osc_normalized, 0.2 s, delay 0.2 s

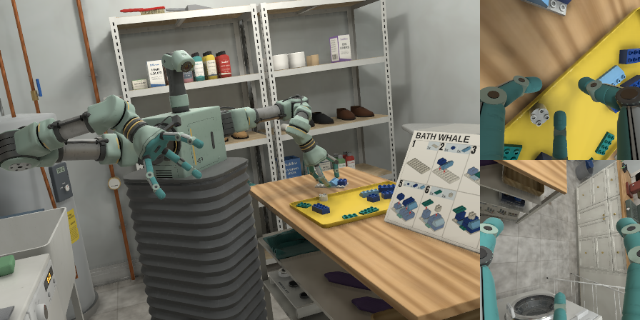R 339 -431 306, 78 1 -63, 29 -90 34, 142, tips 0 -82 147, 71 41 147, -71 41 147. L 426 324 71, 33 28 -90, 69 58 43, 52, tips 0 34 147, 30 -17 146, -29 -17 147. Base. Camera 943 -1198 501, -50 85 -19, 87 48 -13

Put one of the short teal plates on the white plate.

[0.000, 0.000, 0.000, 0.000, 0.000, 0.000, -1.00, 0.000, 0.000, 0.000, 0.000, 0.000, 0.000, 0.000, 0.000, 0.000, -0.131, -0.204, -0.027, -0.003, 0.012, 0.256, 0.27, 0.000, 0.000, 0.000, 0.000, 0.000, 0.000, 0.000, 0.000, 0.000, 0.000, 0.000, 0.000]
